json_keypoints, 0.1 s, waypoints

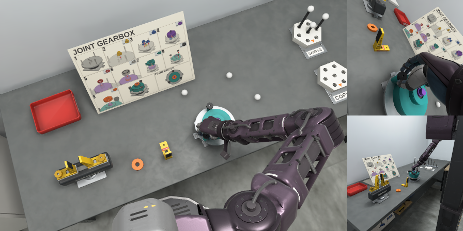R 368 -228 102, 0 0 -100, 74 67 0, 23, tips 12 21 104, 20 56 106, 5 57 105, -8 35 47, -18 35 43. Base. Camera 111 -36 1207, 31 -9 -95, -28 -96 0
{"arm": {"points": [367.9, -228.5, 222.4, 351.9, -242.3, 102.3, 383.6, -213.9, 102.4], "thumb": [12.3, 21.0, 104.4], "index": [20.3, 55.8, 105.5], "middle": [4.8, 56.5, 105.4], "ring": [-8.0, 35.3, 47.4], "little": [-18.2, 35.0, 42.6]}, "base": [0.0, 0.0, 0.000]}

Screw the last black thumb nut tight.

{"arm": {"points": [367.4, -228.8, 221.5, 355.1, -248.5, 101.4, 380.9, -208.4, 101.6], "thumb": [12.3, 18.2, 104.4], "index": [20.2, 58.9, 105.5], "middle": [4.8, 59.8, 105.4], "ring": [-8.1, 34.6, 48.2], "little": [-17.7, 34.1, 43.3]}, "base": [-0.1, 0.5, 0.000]}
